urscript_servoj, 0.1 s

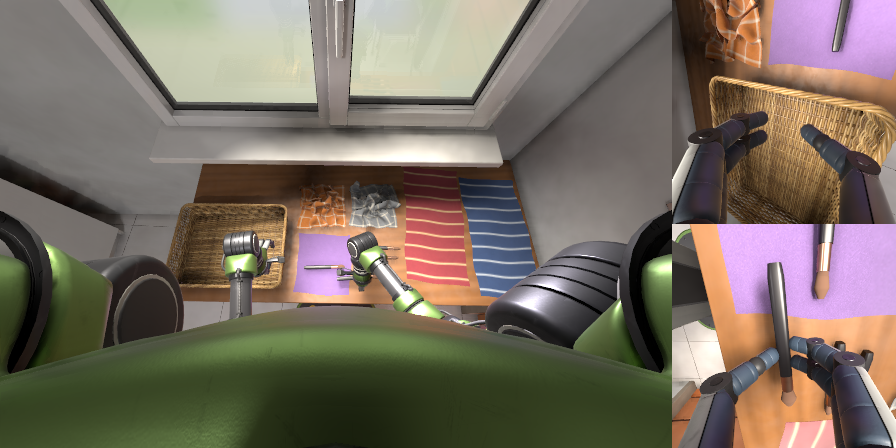R joints -32 -14 87 16 -106 28, 247 -89 54, 5 -1 -100, 100 7 5, 11, tips 0 -14 144, 12 14 146, -12 13 146. L joints 8 -29 116 1 -101 -8, 311 236 161, 45 -4 -89, -89 -1 -45, 36, tips 0 27 146, 12 -26 146, -12 -26 146. Torso joints 798. Base. Head 0 69. Camera 87 0 1027, 36 0 -93, 0 -100 0
servoj([-0.5544, -0.2390, 1.5146, 0.2854, -1.8578, 0.4879]) # right
rq_move(234) # right
set_thumb([0.000, -0.014, 0.144]) # right
set_index([0.012, 0.014, 0.146]) # right
set_middle([-0.012, 0.013, 0.146]) # right
servoj([0.1319, -0.4987, 2.0324, 0.0091, -1.7678, -0.1472]) # left
rq_move(183) # left
set_thumb([0.000, 0.027, 0.146]) # left
set_index([0.012, -0.026, 0.146]) # left
set_middle([-0.012, -0.026, 0.146]) # left
set_torso([0.798])
set_base([0.000, 0.000, 0.0000])
set_head([-0.0007, 1.1997])

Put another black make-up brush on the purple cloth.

servoj([-0.6637, -0.1292, 1.4134, 0.3688, -1.8249, 0.6151]) # right
rq_move(255) # right
set_thumb([0.000, -0.008, 0.142]) # right
set_index([0.012, 0.009, 0.145]) # right
set_middle([-0.012, 0.009, 0.144]) # right
servoj([0.1325, -0.4986, 2.0322, 0.0094, -1.7676, -0.1481]) # left
rq_move(182) # left
